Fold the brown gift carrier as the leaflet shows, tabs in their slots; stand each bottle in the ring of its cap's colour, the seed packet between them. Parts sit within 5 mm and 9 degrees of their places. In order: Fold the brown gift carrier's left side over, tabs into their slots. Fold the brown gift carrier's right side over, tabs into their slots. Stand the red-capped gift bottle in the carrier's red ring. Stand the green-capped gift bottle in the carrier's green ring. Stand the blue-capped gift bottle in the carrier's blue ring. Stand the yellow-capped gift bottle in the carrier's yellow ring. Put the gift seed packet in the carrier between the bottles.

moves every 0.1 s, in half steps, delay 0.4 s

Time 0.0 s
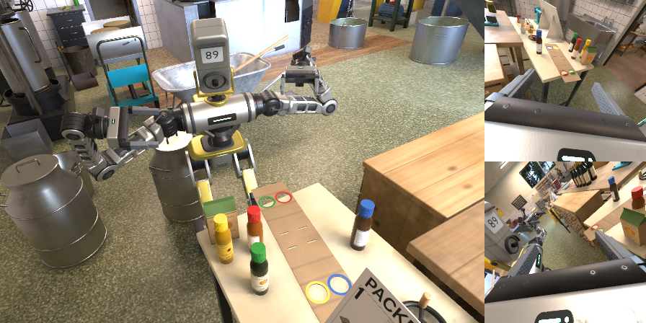C536 R433603438596520520511539409110e364652463 L545613505482529406402499518110e589659571

hold
R500498500 L500498500
R500490500e500490500 L500490500e500490500
R500480500e500480500 L500480500e500480500
R500472500e498472501 L500472500e500472500
R500464500e500466500 L500464500e500464500
R500456500e502458499 L500456500e500456500
R500450500e503452498 L500450500e502448499
R500448500e502450496 L500448500e502448499
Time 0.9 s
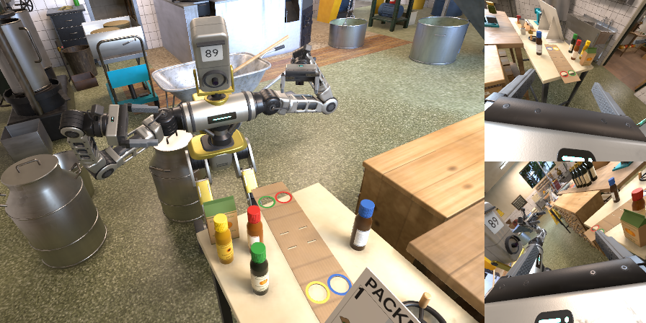C536 R433599438596520520511539409110e364648463 L545610505482529406402499518110e589654571

R500452500e502452499 L500452500e502452499
R500458500e500456500 L500458500e500458500
R500460500e500460500 L500460500e500460500
R500462500e498462501 L500462500e498462501
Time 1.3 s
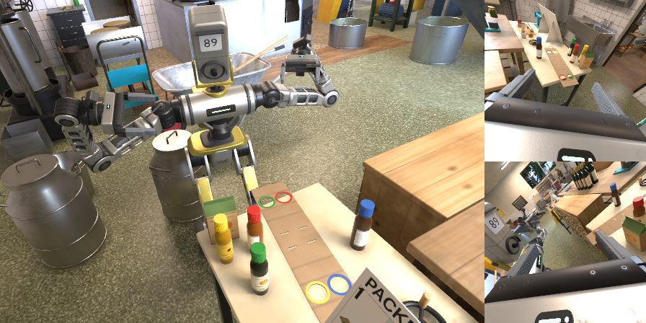C536 R433589438596520520511539409110e364638462 L545599505482529406402499518110e590643571

R500460500e500460500 L500460500e500460500
R500460500e500460500 L500462500e500462500
R500462500e500462500 L500462500e500462500
R500464500e498462501 L500464500e500464500
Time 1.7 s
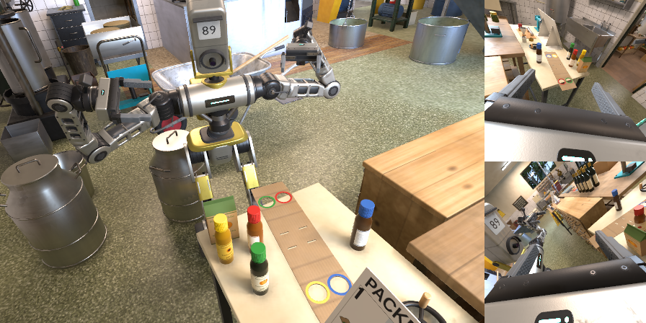C536 R433579438596520520511539409110e364628462 L545589505482529406402499518110e590634571

R500464500e500464500 L500464500e500464500
R500464500e502464499 L500464500e500464500
R500464500e500464500 L500464500e500464500
R500464500e500464500 L500464500e500464500
